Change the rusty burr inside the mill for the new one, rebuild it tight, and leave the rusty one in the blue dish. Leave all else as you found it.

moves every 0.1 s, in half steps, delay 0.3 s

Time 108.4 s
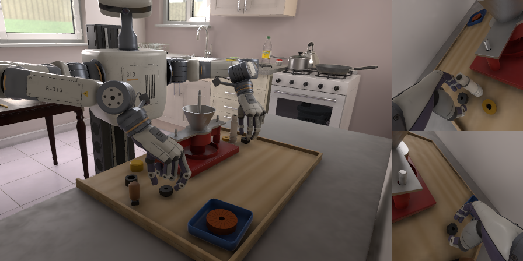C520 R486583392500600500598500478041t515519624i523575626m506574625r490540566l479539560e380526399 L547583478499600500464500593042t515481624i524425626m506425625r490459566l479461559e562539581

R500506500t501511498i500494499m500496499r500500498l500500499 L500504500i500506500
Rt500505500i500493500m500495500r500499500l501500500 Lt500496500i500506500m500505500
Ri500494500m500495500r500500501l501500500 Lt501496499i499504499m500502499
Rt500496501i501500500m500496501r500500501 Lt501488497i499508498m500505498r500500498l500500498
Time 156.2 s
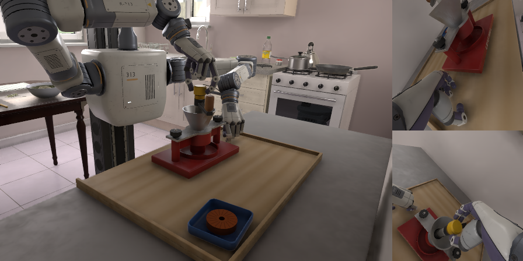C520 R504537444500600499592500461038t514521624i525574625m506574625r490542556l478542551e411495409 L531592484500600499492501600025t516481606i516426607m506456574r490460566l478461560e561536586

R548500516t501504500
R556500496t501506500
R546502468t499508500l501500501
R527504450t497508500
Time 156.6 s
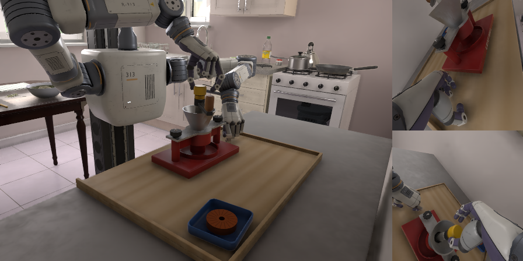C520 R508536447500600499597500474045t514515624i524575625m506575625r490540562l478541554e414496409 L531592484500600499492501600025t516481606i516426608m506456574r490460566l478461560e561536586

R496504447t495505500
R472502456t494501500l500499501
R453502479t494497500e449504487
R447502504t496494500
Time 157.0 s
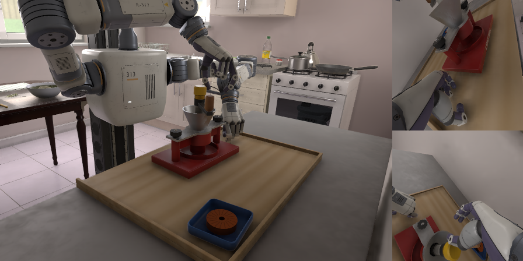C520 R516536444500600499597500474037t519522624i524575625m506575625r490540563l478541556e420497410 L531592484500600498492502600025t516481606i516425608m506456574r490460566l478461560e561536586

R455502530t499491501
R475502545t502491501
R504502550t506492501
R528502544t508497501
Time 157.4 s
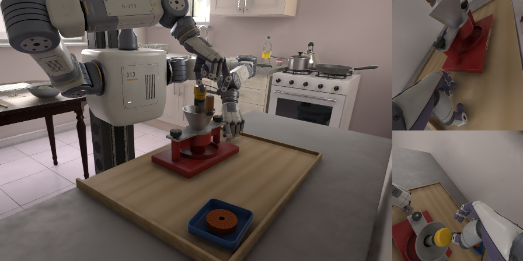C520 R509536438500600499596500474032t511527623i524575625m506575625r490540563l478540557e412499407 L531592484500600499492501600024t516481606i516426608m506456574r490460566l478461560e561536586

R547502521t508501500
R556502496t505505500
R545502470t502507499e525504503
R527502453t499508499e505508496 Li500498501
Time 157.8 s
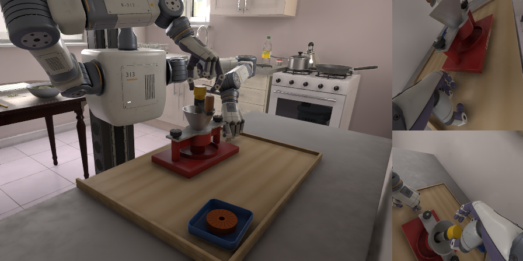C520 R508536447500600499597500474047t512513624i524575625m506575625r490540563l478540557e414497409 L531592484500600499492501600025t516481606i516426608m506456574r490460566l478461560e561536586

R497502448t495507499e477512487
R471502454t492503500 Le500494497
R451504477t492499501 Li499499501
R443504502t494494501 Lt500499500
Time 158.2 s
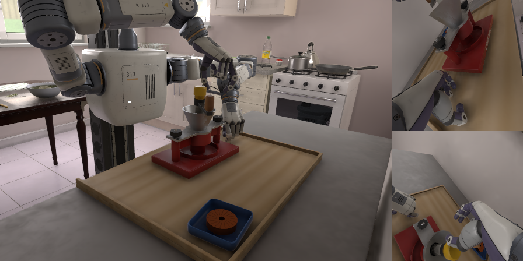C520 R516536444500600499596500474040t522519624i524575625m506575625r490540563l478540557e420497410 L531592484500600498492502600025t516481606i516425608m506456574r490460566l478461560e561536586

R454504529t497490502
R476502547t501488502
R505500552t504491502 Li499498502
R528500544t507496501
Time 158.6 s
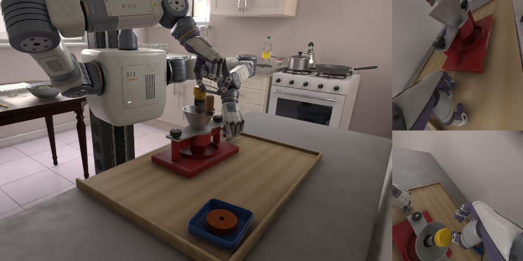C520 R509536438500600499596500474031t511529623i524575625m506575625r490540563l478540557e412499407 L531592484500600499492501600024t516481606i516426607m506456574r490460566l478461560e561535586

R547502521t508501500
R555502495t506505500e541496513
R545502470t503508499e524504504
R527502453t499509499e503510495
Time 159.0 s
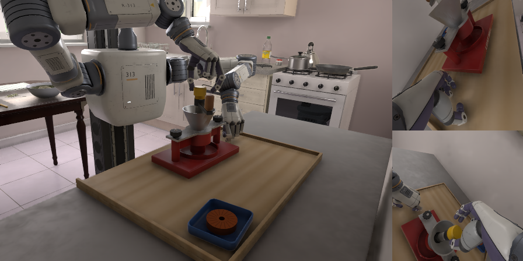C520 R508536447500600499597500474048t511512625i524575625m506575625r490540563l478540557e414497408 L531592484500600499492501600024t516480606i516426608m506456574r490460566l478461560e561535586

R497502448t495508499
R471502454t492505499
R450504479t492500500
R443504502t492494501
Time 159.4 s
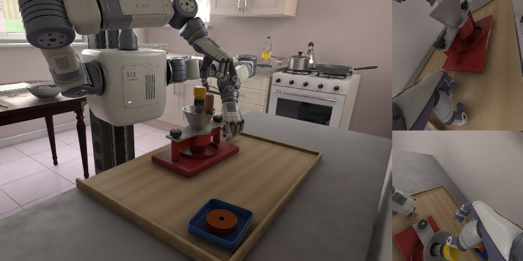C520 R516536444500600500596500474041t523518624i524575625m506575625r490540563l478540557e420497410 L531592484500600498492502600024t517480606i516425608m506456574r490460566l478461560e561535586

R454504529t495490502
R469504545t500485503
R487502538t504487502
Rt509492501
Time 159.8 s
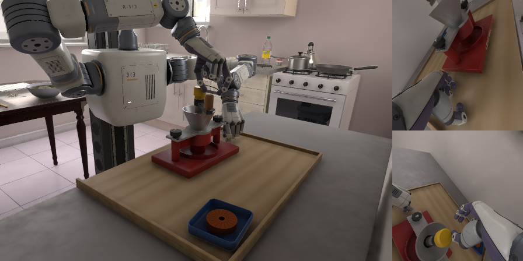C520 R510536438500600499596499473027t512532621i524575625m506575625r490540563l478540557e412499407 L531592484500600499492501600023t517480606i516426607m506456574r490460566l478461560e561535586

Rt507497501
Rt504502500
Rt501504500r500500502l501500502
hold
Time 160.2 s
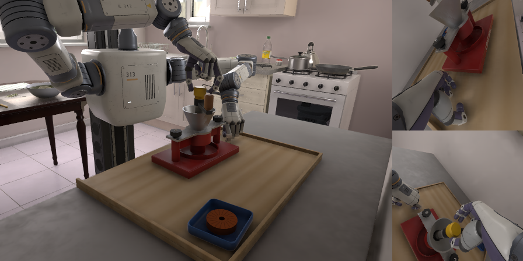C520 R506537445500600499596500474044t512515624i524575625m506575625r490540563l478540557e411498407 L531592484500600498492502600024t516480606i516425608m506456574r490460566l478461560e561535586

Rt499503500r500500502
Rt500504500
hold
hold
R500502500t500504499
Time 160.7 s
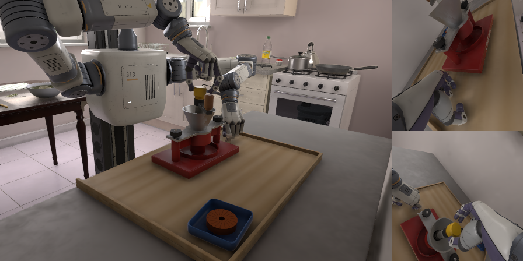C520 R505537444500600499596500474042t515517625i524575625m506575625r490540565l479540559e411498407 L531592484500600499492501600024t516480606i516426608m506456574r490460566l478461560e561535586

R496506501
R494508502t500504499
R496508501500494500500t500501500i500496500m500495500r500500501l500500501e490502497
R497506500500458500500t500499500e485526484
R499502498500422500500i500496500
R500500497502432499500t500498500i500496500m500495500
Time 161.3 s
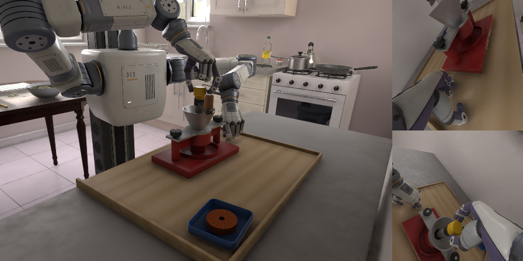C520 R504538445500600499597500474039t515521624i524575625m506574625r490540565l479539559e410498407 L531592484500600499492501600024t516480606i516426608m506456574r490460566l478461560e561535586

Ri500496500 Li500499501
R501500502500492500500i500496500m500496500
R500500503500504500500t500507499i500498499m500498499r500500499
R500500500501540502500t501519496i499493498m500493497r500500497l500500498 Li499498501
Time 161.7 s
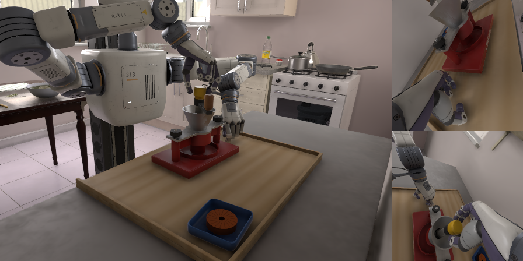C520 R504538445501600500599499512035t515519624i524569625m506568625r490540566l479539559e409506403 L531592484500600499492501600023t516480606i516426607m506456574r490460566l478461560e561535586

R500502500501582502500t503530491i498488496m500488494e506436533 Lt500501500
R500500503498610501500t503528491i498487496m500486494r500500497l501500497
R501500502497616500500t504522494i498488497m499488496r500500497
R500498500499586498500t506524493i498487496m499486495l501501498
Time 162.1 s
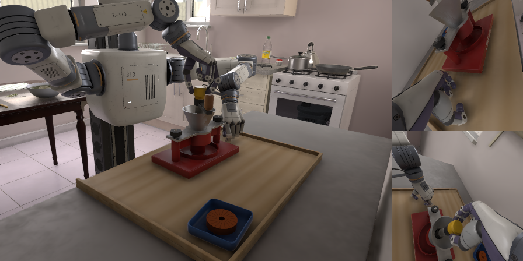C520 R504538445500600500600500497028t514524623i524567625m506567625r490540565l478540558e409505403 L531592484500600499492501600024t516480606i516426607m506456574r490460566l478461560e561535586

R500498500499542498500t508528491i498485496m499484494r500500497l501500498
R499500498500512500500t510530490m500483493l500500498
Ri498485495r500501497l500500498
Rm499483493l500500498
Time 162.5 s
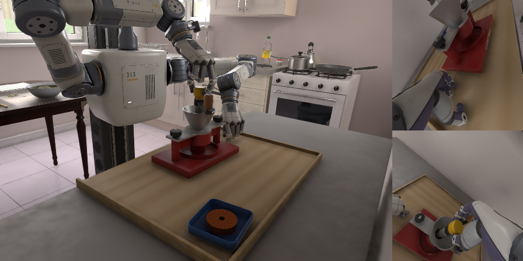C520 R504538445500600500578499437026t511525623i524566625m506567625r490540561l479540556e414491413 L531592484500600499492501600025t516481606i516425607m506456574r490460566l478461560e561535586

Rt510529490r500501497l500501498 Lt500500501
Li500499502
Rt511528491i497486496m499484494r500501498l500501498
hold
R500500500500504500500t507517496i498492498m499491497 Li499498502
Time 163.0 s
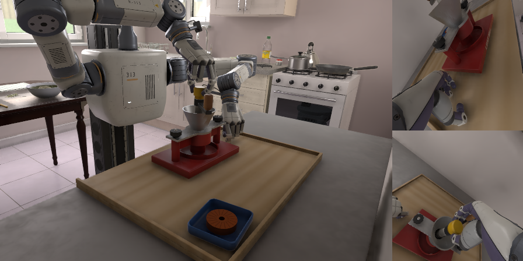C520 R504538445500600500577500436026t511525623i525566625m506567625r490541558l479540553e415490414 L531592484500600499492501600025t516481606i516426607m506456574r490460566l478461560e561535586

R501500502500510500500t500503499i500498499m500498499r500500501l500500501
R501500502500514500500t499498500i500501500m500502500r500499501 Lt500499500
R500500500500512500500t500496500i500503500m500504500
R502500499500488500500t502495500i500505500m500505500r500499501l500500501e492502496
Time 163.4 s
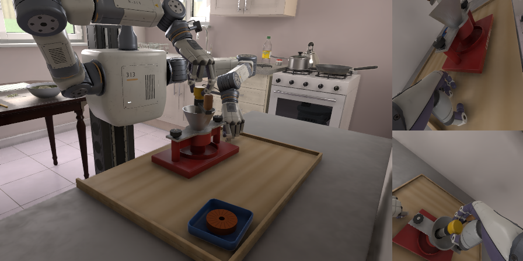C520 R504538445500600500577500436026t513525624i525566625m506567625r490542556l478541551e415490414 L531592484500600499492501600024t516481607i516426608m506456574r490460566l478461560e561535586

R502500499501442502500t503495501i499506500m500505500r500500503l500500502
R502502499501402502500t503504501i499496500m500495500r500499509l501498507
R499502496500384500500i499496500m500495500l501498507e457582442
R502500496500396497500m500495500e474582451
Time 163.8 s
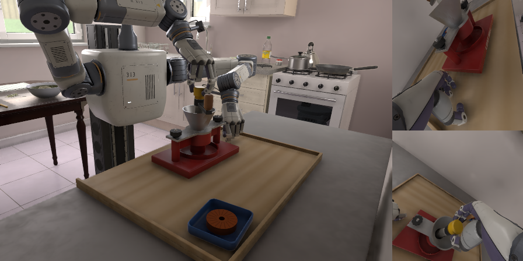C520 R504538445500600500574499433034t512521624i525570625m506571625r490541557l478541552e416489415 L531592484500600499492501600024t516480607i516426608m506456574r490460566l478461560e561535586

R502498499500436497500 Lt500501500
Rt501515496i499493498m500493497r500501498l500500499
R502500499t501528491i498487496m500488495r500500497l501500497
R502500499500512500500t502534487i498484495m500485493e504502499
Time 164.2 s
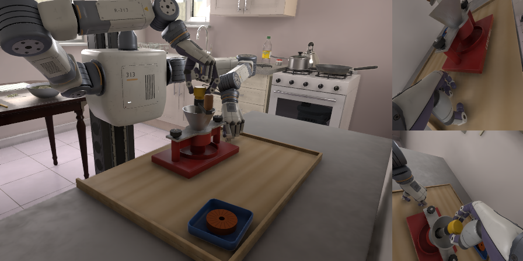C520 R504538445500600500600500495030t515523625i524569625m506569626r490540566l479539559e409502405 L531592484500600499492501600024t516480607i516426608m506456574r490460566l478461560e561535586

R503500500500550500500r500500497l501501497 Li500498501
R503500500500586500500t501533487i498484495m499484494r500500497
R503500500500610500500r500500497l500500498
R502500496500612500500t507531488i497487496r500500497l500500498
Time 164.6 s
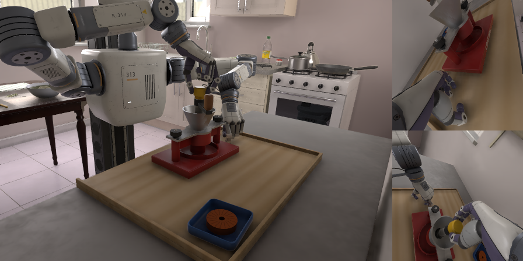C520 R504538445500600500600500504026t516526624i524567625m506568625r490540564l479539557e409506403 L531592484500600499492501600025t516481607i516426608m506456574r490460566l478461560e561535586

R501498494498578501500t510527491i498490497m499485495l500500498 Li499499501
R499498493498536501500t512523493i498492498m499487496r500501497l500501498
Rt513519495i498495499m499489497l500501498 Li499500501
Rt513515496i498496499m499491497l500501498 Lt500499500
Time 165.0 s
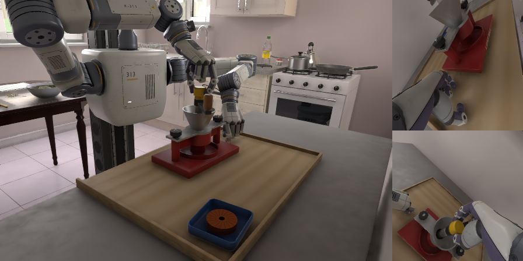C520 R504538446500600500582500443025t507527623i524564624m507569625r491540560l479540555e415494410 L531592484500600499492501600025t517481606i517425608m506456574r490460566l478461560e561535586

Rt512512497i498497499m499492497r499501498
Rt510510498i498498499m499493498l500501499
Rt509513497i498496499m499491497r499501499
R498500497t506522494i498492498m499487496r500502500
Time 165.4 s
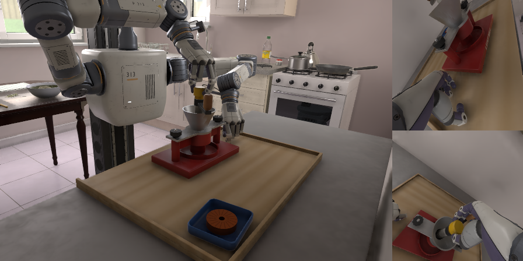C520 R504538445500600499573499431026t510526624i525565625m507569626r491541558l479541552e418492413 L531592484500600499492501600025t516481606i516425608m506456574r490460566l478461560e561535586

Rt506532488i497486496m499483493
R498500497500506500500t503517496i499493498m499491497r500501500
R498500497501514502500t500499500i500501500m500501500r500499500
R498500497501514502500t500497500i500503500m500502500e504486512 Li500500501
R498500497501510502500t501495500i500505500m500504500 Lt500500499
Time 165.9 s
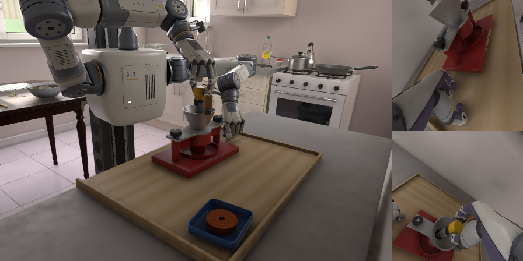C520 R504538445500600499573499431026t515526624i524566625m507569626r490543556l478542551e418492413 L531592484500600499492501600024t516480606i516425607m506456574r490460566l478461560e561535586

R498500497500484500500t501495500i499504500m500504500
R499502498500448500500t501497500i500502500 Lt500501500
R500502497500420500500i500502500r500499501l500499501
R499502496501410502500i500502500m500500499r500499502l500500503
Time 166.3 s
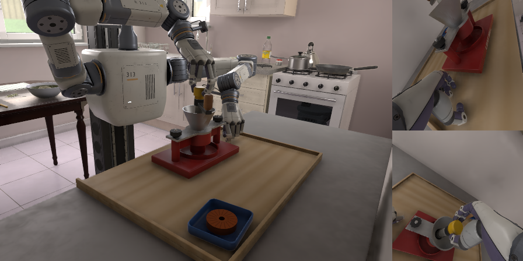C520 R504538445500600499567500426033t515523624i525569625m507571626r490542557l478542551e419490415 L531592484500600499492501600024t517480606i516426607m506456574r490460566l478461560e561535586

R500500497500408500500t499500500r500499506l500499503e463562460
R500500500502408499500l501497504
R501500502502408499500t499505500i499495500m500495500r500500507l501498506
R502500499500408500500t500505500
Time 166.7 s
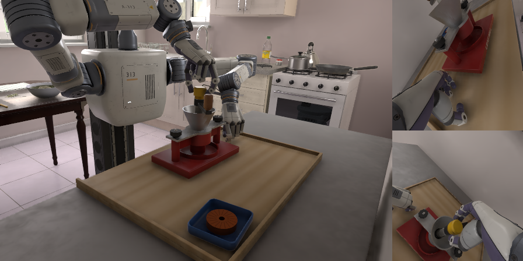C520 R504538445500600499593500463039t516520624i524572625m507575626r490541558l478541552e412499407 L531592484500600499492501600024t516481606i516426607m506456574r490460566l478461560e561535586

R502500499500426500500r500500503
R502500499500460500500t500504500i500501500m500495500 Li499499502
Rt500505499i500497499m499498499
Rt500516496i499492498m499493498r500500497l500500498
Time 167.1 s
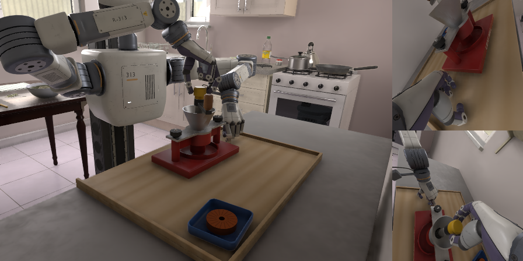C520 R504538445500600500597500524032t515523624i524570625m507571625r490540565l479539558e410511401 L531592484500600499492501600024t516481606i516426607m506456574r490460566l478461560e561535586

R500502500500522500500t500519495i499490498m499493497e488480504
R502502499500564500500t500521494i499490498m500491497r500500497l501500497
R502500499500598500500t501522493m500491496r500500497l501501497
R502500499500614500500t505525492i498489497m500488495r500500497
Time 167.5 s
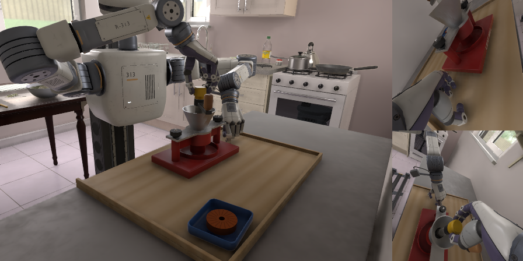C520 R504538445500600500591500541029t516524624i524569625m506569625r490540566l479539559e412515400 L531592484500600499492501600024t517481606i516426608m506456574r490460566l478461560e561535586

R502500496500618500500t509527490i498489496m499485494r500500497l500500498e523414548
R502500493498620501500t513530489i497488496m498482493r500500497l500500498
R501500492498622501500t515530489l500500498
R500500490498624501500t516529489r500501497l500501498e574424577
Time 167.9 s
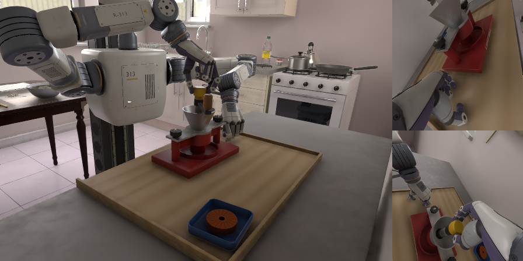C520 R504538446500600501599500488026t507527623i525566625m507570625r490540561l479540555e410504404 L531592484500600498492502600025t517481606i516425608m506456574r490460566l478461560e561535586

R497498490498604501500t518529489l500501498e563440570
R499498496498560501500t519527490m500486494 Li500499500
Rt521525491m500488495r499501499l500501499
Rt521522493m500493498l500501499
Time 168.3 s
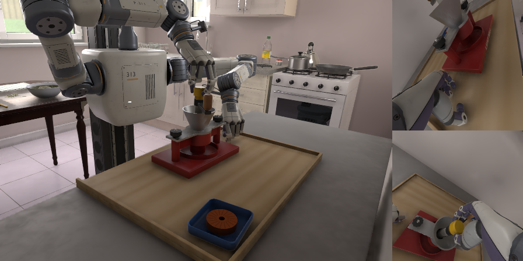C520 R504538445500600501561500421023t505528622i525566624m506568624r490540558l479540553e420489416 L531592484500600498492502600025t517481606i516426608m506456574r490460566l478461560e561535586

Rt518520493i498487496m500498499r499501499 Li499499501
Rt517518494m500500501r500501499
R512498506500502500500t516517495i498489497m500501500
Rt516516495
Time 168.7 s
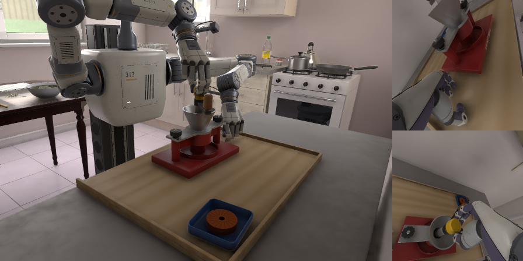C520 R502538444500600500539500408020t509529623i524568625m506561622r490542557l478541551e424485421 L530592484501600499492501600025t517481606i516426607m506456574r490460566l478461560e561535586

Rt515515496r500501500
Rt512512497i498491498
R515498506500508500500t505504499i499497499
R516498508500514500500t500499500i500501500m500501500r500499500
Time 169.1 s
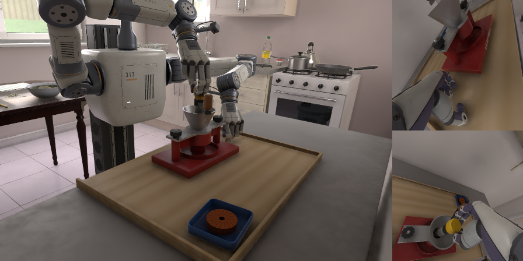C520 R502538444500600499539499408022t509529623i524568625m506563623r490542556l478542551e424485421 L530592484500600499492501600025t517481606i516426607m506456574r490460566l478461560e561535586

R516498508500512500500t501497500i501503500m500503500 Li499499502
Rt503496500i501505500m500505500
Rt507494501i500507500m501507501r500499504l500499501
R504500502501496502500t508494501i500503500m501507501l501498505
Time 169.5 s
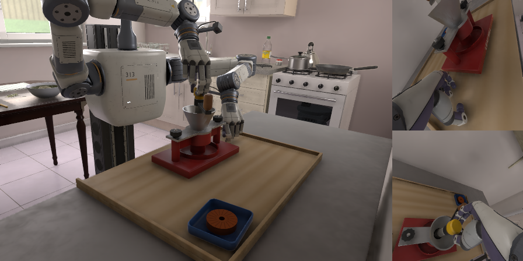C520 R503538444500600499533499406025t506526623i523569625m505565623r490543556l478542551e426484422 L530592484500600499492501600025t517481606i516426607m506456574r490460566l478461560e561535586

R503500500501458502500m501507501l500499504
R502502499501414502500t503505501i500496500m501498501r500499507l501498507
R499502498500386500500t501505501i500490501m500491501e424560427
R498500497500384500500i500496500
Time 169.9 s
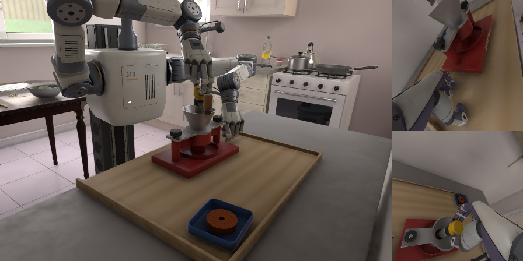C520 R505538445500600500534500406040t514519624i524575625m506573624r490541560l478540554e427484423 L530592484500600499493501600025t517481606i516426608m506456574r490460566l478461560e561535586

R500498500499420498500t499500500i500495500m500495500
R502500499500462497500t500508498i500497499m500498498
Rt501525493i499489497m500491496r500500498l500501498
Rt503534488i498485495m499487494r500500497l501500497
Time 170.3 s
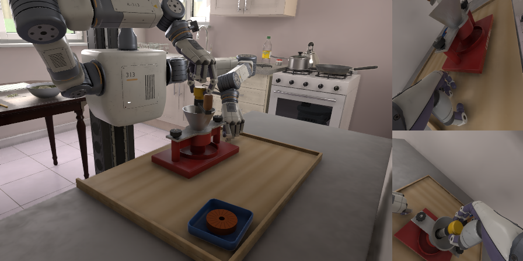C520 R504538445499600499588500452031t516522625i524568626m506568626r490540566l479539559e416494411 L531592484500600499492501600024t517481606i516426608m506456574r490460566l478461560e561535586

Rt503534488i498484495m499485494 Li499498501
R503500500500504500500t504536485i497482494m499483493r500500497l501500497
R503500500501536502500t505540483i497480493m500482492r500500497
R503500500501576502500t505541481i497479492m500481491l500500498e542444546 Li499498501
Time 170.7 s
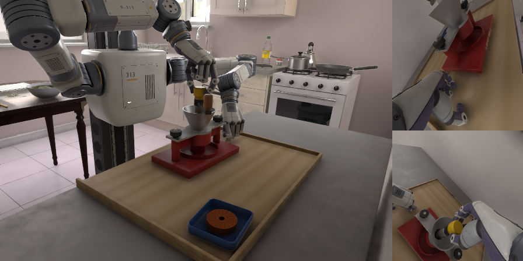C520 R504538445501600500591499459027t515525624i524567625m506567625r490540564l479539557e413498408 L531592484500600499492501600024t517481606i516426608m506456574r490460566l478461560e561535586

R504500499501602502500t506540482i497480493m500482492r500500497l500500498
R504500499498606501500t510536485i497483494m500483493l500500498
R500498497498572501500t515530489i497488496m500486495r500501497l500501498
R500498497498534501500t520525493i498492498m500488496
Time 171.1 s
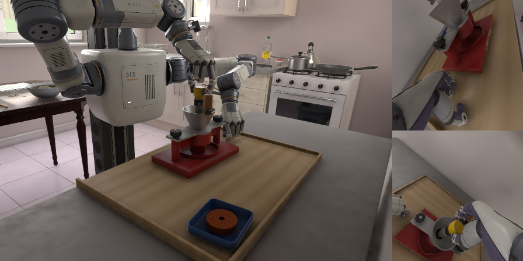C520 R504538445500600500574500433025t509526623i524565625m506567625r490540560l479539555e416493411 L531592484500600499492501600024t517481606i516426607m506456574r490460566l478461560e561535586

R498498497500510500500t524520495i498495499m499490497l500501499
Rt523516497i498496499m499492497r499501499l500501499
Rt520513498i498496499m499494498 Li499498502
Rt518510498l500501499
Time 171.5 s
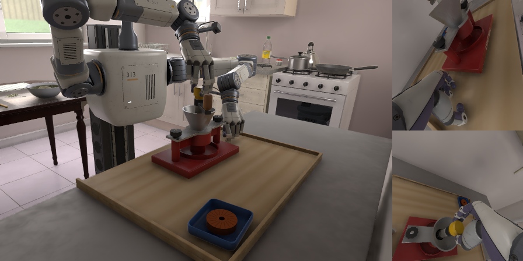C520 R505538445500600499542499409023t502527622i524563625m507568625r491541558l479540552e425486420 L531592484500600499492501600025t517481606i516426607m506456574r490460566l478461560e561535586

R504498502t517510499r500501499l500501499
Rt518514497i497493497m499492497
Rt520524493i497489496m499489495r500501499
Rt509526491i498488496m499487495r500501500
Rt502511498i499495499m500495498 L500496500
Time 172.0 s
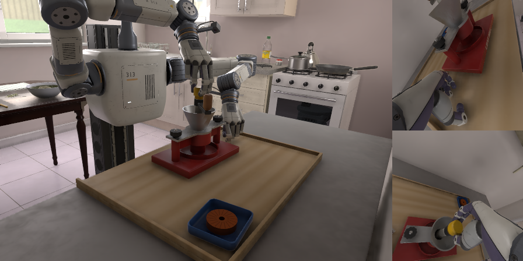C520 R504538445500600499542499409027t507525623i525566625m506568625r490542557l478541551e425486420 L531592484500600499492501600024t517481606i516426607m506456574r490460566l478461560e561535586

Rt497499500i500501500m501501500r500499500 L500484500
Rt497496500i500503500m501503500r500499500 L500470500
R500498500t498495500i500505500m500505500 L500458500t500502500i500497499
R500496500t499492500i500511500m500509500r500499504l501498502 L502454503t499509509i499489512
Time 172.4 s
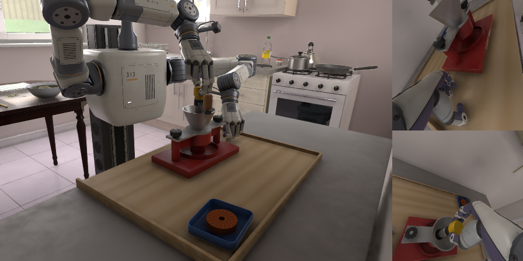C520 R505538445500600500541500409027t517525624i524566625m505568625r490543556l478542551e425486420 L531592484500600499492501600025t517481606i516426608m506456574r490460566l478461560e561535586

R500492500t500494500i500509500m500506500l501498505 L505452506t499513516i499489515
R500480500t501497500r500499507l500499504 L507454512t500513516i500492513
R497462500t501498500i500503500m500502500l500499503e490484510 L508454517t501508509i500496505
R485448491500492500500t501487500i500513500m500513500r500500504l500499504e470486504 L509456521t499503503
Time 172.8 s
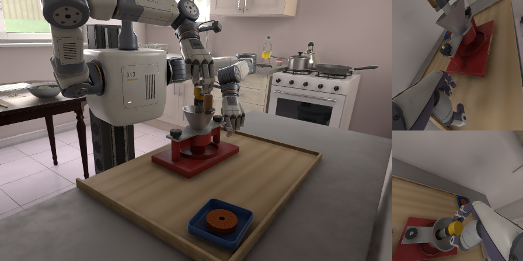C520 R505538445500600500541500409038t514519624i524572625m506574625r490541557l478541551e425485421 L531585484500600499492501600030t517483608i515420612m506456574r490460566l478461560e560533586

R469440481500482500500r500500502l501499504e447492488 L511456520
R447448465500476500500t500490500r500500502e425508470 L511458520
R433458454500474500500i500503500e408518461 L509458518
R423476448501474502500r500500501e401532459 L506472513
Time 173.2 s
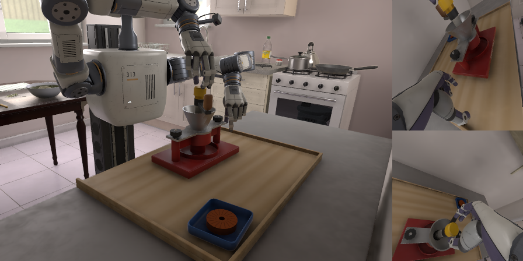C520 R504531444500600499542499409052t515513624i524580625m506580625r490540564l478539556e423483422 L532576488500600499492501600048t517496624i515410625m506456574r490460566l478461560e559531590

R423486448500474500500e399540460 L503486508
R434498455500474500500
R449506464500474500500
R468508479501482502500
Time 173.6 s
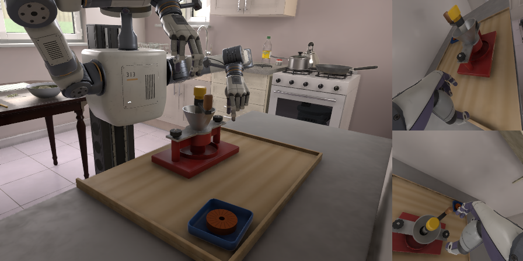C520 R492523436500600500557500418071t515503624i524590625m506590625r490540566l479539559e406486415 L534568491500600499492501600048t515496624i515410625m506456574r490460566l478461560e557530595

hold
R499500498498498501500
R503500500
hold
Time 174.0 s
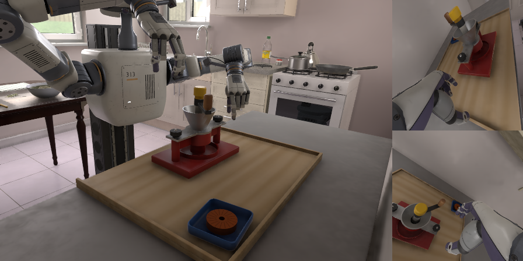C520 R481523429500600500570500428071t515503624i524590625m506590625r490540566l479539559e392495409 L534567491500600499492501600048t515496624i515410625m506456574r490460566l478461560e556530595

L499500498
hold
hold
hold
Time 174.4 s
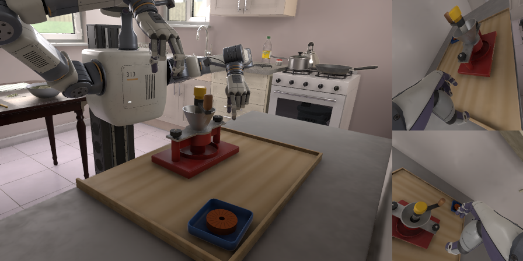C520 R481523429500600499570500429071t515503624i524590625m506590625r490540566l479539559e391495409 L534568492500600499492501600048t515496624i515410625m506456574r490460566l478461560e556530595

hold
hold
hold
hold
